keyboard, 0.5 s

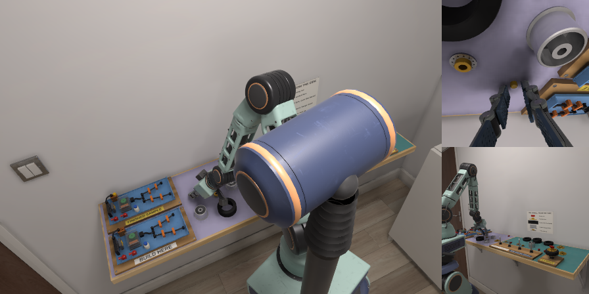R -210 981 765, -50 78 37, -60 0 -80, 24. Base. Camera 1005, -8 70 71, 99 11 0

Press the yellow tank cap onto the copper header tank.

> r28 k1 l1
